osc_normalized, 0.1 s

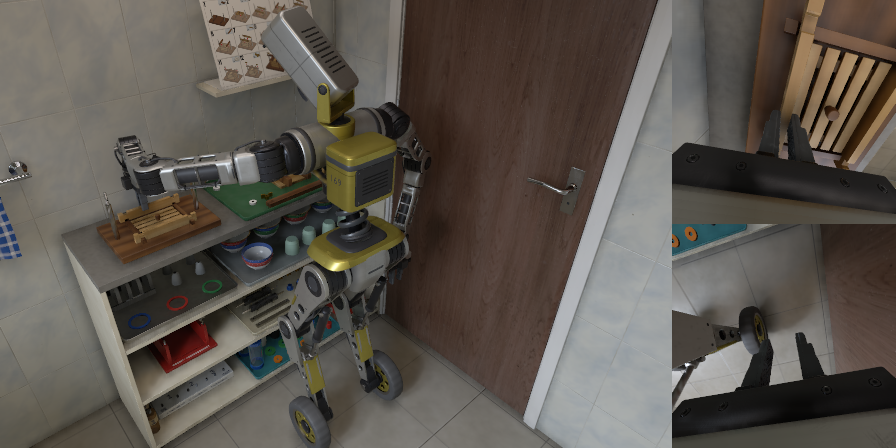R 81 -330 466, 0 0 -100, 0 -100 0, 30. L 505 434 894, 0 0 -100, -100 -3 0, 11. Base. Camera -987 820 1743, 65 -52 -55, -62 -78 0

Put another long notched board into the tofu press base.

[0.000, 0.000, 0.000, 0.000, 0.000, 0.000, 0.45, -0.001, 0.001, -0.020, 0.000, 0.000, 0.000, 1.00, 0.000, 0.000, 0.000]
